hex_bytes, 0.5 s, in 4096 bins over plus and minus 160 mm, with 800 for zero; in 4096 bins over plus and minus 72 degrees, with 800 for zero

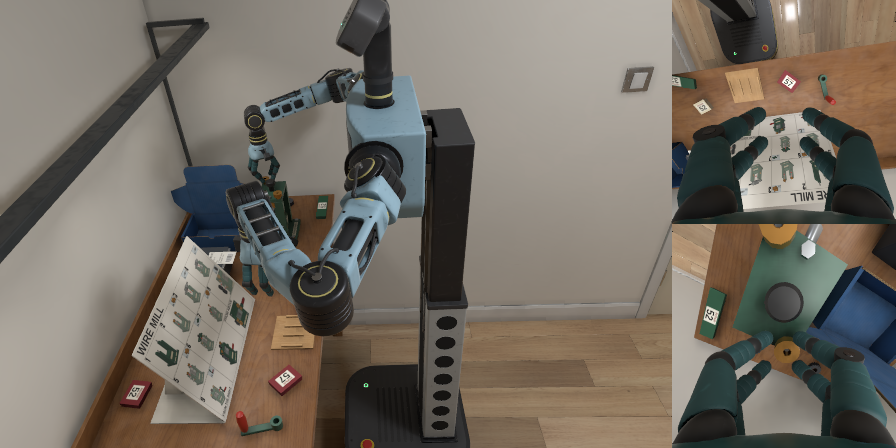R -323 882 1511, 0 100 -1, -91 0 -42, 20, tips 19 -19 132, 19 17 131, -19 17 131, -19 -23 131. L -223 755 823, 0 100 0, -19 0 -98, 37, tips 19 27 131, 19 -26 131, -19 -26 131, -19 26 131. Base. Camera 1897, -5 59 80, 100 8 0

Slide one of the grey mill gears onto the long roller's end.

7F8811809800800800D707F98217FB8008008008008008008008AD7EF7EA804806800800800AA7800800800800800800800800800800800800800800801
